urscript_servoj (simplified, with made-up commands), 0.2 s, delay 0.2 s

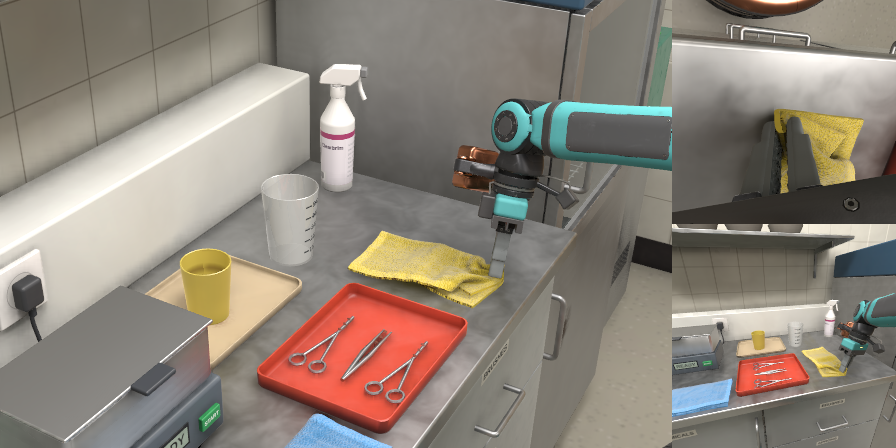R joints 24 -21 127 17 81 -47, 402 -79 25, 0 31 -95, -33 90 30, 7. Camera -27 1155 829, 44 -75 -49, -86 -51 1
servoj([0.4105, -0.3588, 2.2226, 0.2943, 1.4153, -0.8152])
rq_move(239)

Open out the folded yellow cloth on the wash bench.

servoj([0.4091, -0.3591, 2.2226, 0.2917, 1.4143, -0.8262])
rq_move(240)
